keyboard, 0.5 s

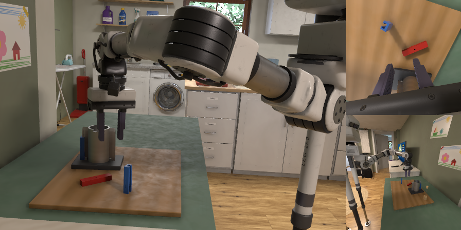R -146 233 797, -1 100 0, -90 -1 -44, 38. Base. Camera 372, 1 21 98, 100 -5 0

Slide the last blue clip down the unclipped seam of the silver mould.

> d44 f24 s49 q41
